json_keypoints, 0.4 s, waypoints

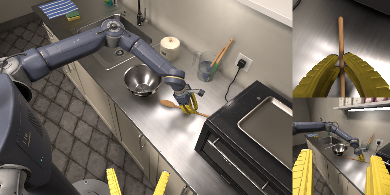R 386 -247 375, 33 94 -7, 94 -33 -9, 110. L 769 100 15, 40 -29 -87, -59 -81 0, 8. Camera 348 -449 943, 18 60 -78, 95 -30 -1
{"right": {"points": [347.2, -360.0, 383.3, 325.1, -225.3, 380.7, 447.4, -268.4, 369.5]}, "left": {"points": [721.0, 134.7, 119.4, 761.0, 88.4, 15.2, 777.6, 111.4, 15.3]}}

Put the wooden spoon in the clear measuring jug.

{"right": {"points": [347.2, -359.8, 383.4, 325.1, -225.1, 380.7, 447.5, -268.2, 369.5]}, "left": {"points": [672.3, 122.4, 118.3, 720.1, 83.3, 14.5, 731.9, 106.7, 14.5]}}
